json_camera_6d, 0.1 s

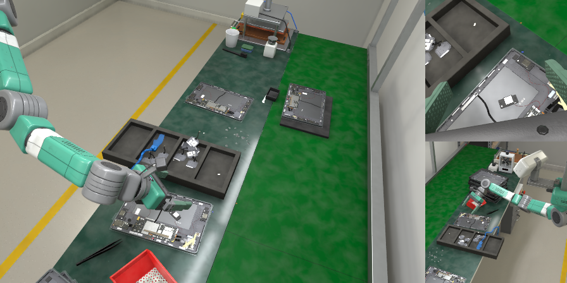R -102 128 817, 55 19 82, 59 61 -54, 110. Base. Camera 807, 8 -70 -71
{"arm": {"position": [-0.102, 0.128, 0.817], "rotation": [0.598, -0.771, -0.218, 0.587, 0.606, -0.537], "gripper": 0.110}, "base": [0.000, 0.000, 0.000]}

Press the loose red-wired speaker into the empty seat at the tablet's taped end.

{"arm": {"position": [-0.103, 0.142, 0.832], "rotation": [0.598, -0.772, -0.217, 0.589, 0.606, -0.535], "gripper": 0.110}, "base": [0.000, 0.000, 0.000]}
